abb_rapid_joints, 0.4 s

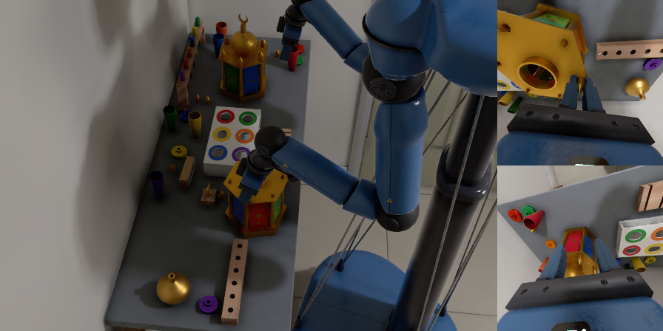R joints 23 4 112 0 -102 -36, 465 -379 213, 23 -9 -97, -21 97 -14, 54. L joints -8 -17 124 -2 -92 8, 381 181 168, 27 0 -96, -1 100 0, 15. Torso joints 815. Base. Camera -1 1154 1404, 24 -63 -73, -93 -36 0
T_ROB_R: MoveAbsJ [22.9,4.4,112.1,0.0,-102.4,-36.2], vmax, fine, tool0;
T_ROB_R: g_MoveTo 54.2;
T_ROB_L: MoveAbsJ [-8.0,-16.9,124.5,-2.3,-91.9,8.0], vmax, fine, tool0;
T_ROB_L: g_MoveTo 15.2;
Set_torso [815.3];
Set_base [0.0,0.0,0.0];

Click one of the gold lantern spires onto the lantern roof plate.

T_ROB_R: MoveAbsJ [22.9,4.4,112.3,0.1,-102.5,-36.3], vmax, fine, tool0;
T_ROB_L: MoveAbsJ [-8.3,-16.7,124.3,-2.4,-92.8,8.2], vmax, fine, tool0;
T_ROB_L: g_MoveTo 27.2;
